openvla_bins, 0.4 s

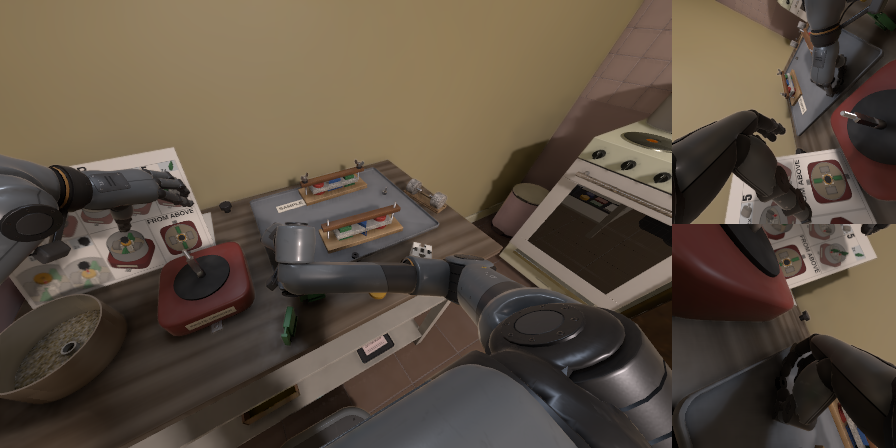R -142 76 637, 14 42 90, -80 -49 35, 7, tips 17 29 108, 25 61 109, 6 44 75, -13 40 67. L -371 -26 471, -30 31 90, -73 53 -43, 96, tips 17 13 122, 29 -106 123, 6 -107 125, -18 -107 121. Base. Camera 508, 0 -71 -70

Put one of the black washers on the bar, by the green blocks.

129 124 124 128 128 128 8 129 129 127 129 127 127 128 128 126 128 128 126 128 128 128 128 128 128 255 128 128 128 128 128 128 128 128 128 128 128 128 128 128 128
